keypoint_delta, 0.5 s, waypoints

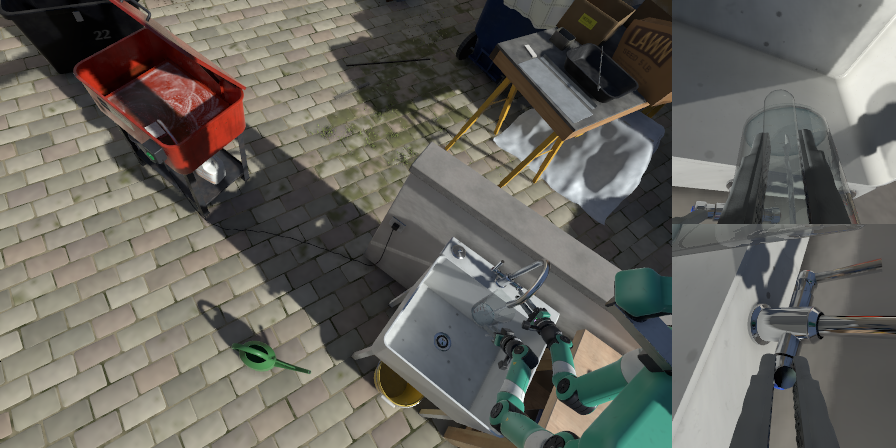R 943 1337 360, -9 52 85, 17 -84 52, 13. L 798 1356 235, 8 85 52, -99 0 15, 22. Base. Camera 1730, 12 90 43, 99 -13 0

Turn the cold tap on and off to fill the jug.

R497508497507498502492504497 L500500500521499497479499503 B500500500
